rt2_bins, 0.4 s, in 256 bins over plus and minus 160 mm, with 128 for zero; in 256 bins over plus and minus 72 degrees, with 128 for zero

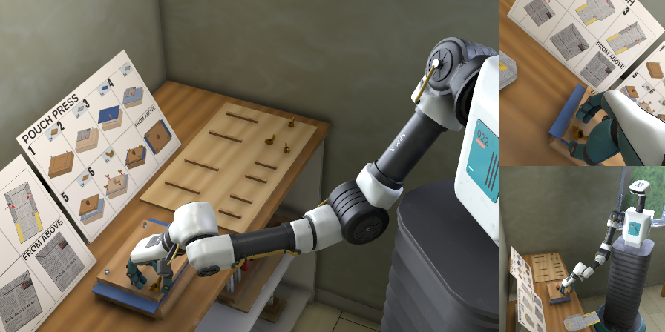R 569 -312 862, 0 1 -100, 76 -65 0, 38, tips 15 20 124, 24 73 125, 6 74 125, -10 40 66, -22 39 59. Base. Camera 688 710 2001, -24 -73 -63, -95 32 -1

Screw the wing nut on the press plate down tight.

0 144 124 131 128 128 128 153 128 128 128 128 128 128 128 128 128 128 128 128 128 128 128 128 128 128
